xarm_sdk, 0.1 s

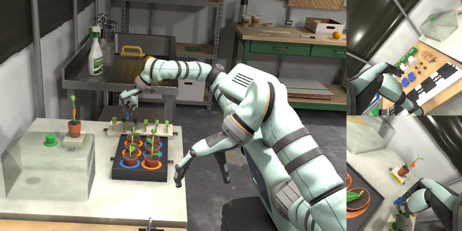R 544 -400 118, 0 0 -100, 99 -14 0, 0, tips 13 31 104, 14 43 106, 5 37 58. L 410 303 278, 0 0 -100, -100 0 0, 81, tips 13 10 103, 18 -89 104, 3 -90 105. Base. Camera 584 955 704, -14 -91 -40, -99 13 7
right.set_servo_cartesian([543.9, -399.9, 118.0, -179.8, 0.1, 81.9])
right.set_gripper_position(0)
right.move_thumb(13.0, 30.8, 104.5)
right.move_index(13.9, 43.2, 105.5)
right.move_middle(5.0, 36.8, 57.5)
left.set_servo_cartesian([409.7, 302.7, 277.8, 179.9, 0.0, -89.9])
left.set_gripper_position(850)
left.move_thumb(12.7, 10.4, 103.3)
left.move_index(17.8, -89.1, 104.2)
left.move_middle(3.5, -89.6, 105.2)
base.move(0.0, 0.0, 0.0)

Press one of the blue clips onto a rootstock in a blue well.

right.set_servo_cartesian([543.4, -348.2, 124.3, -179.9, 0.2, 81.5])
right.move_thumb(14.0, 38.2, 102.5)
right.move_index(14.9, 38.2, 103.5)
right.move_middle(5.0, 36.8, 56.0)
base.move(0.0, 0.1, 0.0)
